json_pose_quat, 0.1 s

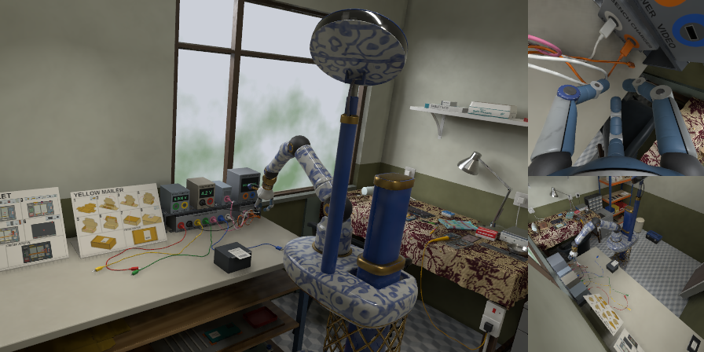R 691 -134 95, 37 -13 -92, 14 -97 19, 23, tips 0 -20 146, 17 10 146, -17 10 146. Base. Camera -877 1141 818, 75 -61 -26, -61 -79 9
{"arm": {"position": [0.691, -0.134, 0.095], "rotation": [0.083, 0.976, 0.088, 0.180], "gripper": 0.023, "thumb": [0.000, -0.020, 0.146], "index": [0.017, 0.010, 0.146], "middle": [-0.017, 0.010, 0.146]}, "base": [0.000, 0.000, 0.000]}

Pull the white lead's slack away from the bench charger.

{"arm": {"position": [0.669, -0.130, 0.093], "rotation": [0.081, 0.977, 0.083, 0.176], "thumb": [0.000, -0.019, 0.147], "middle": [-0.018, 0.010, 0.146]}}
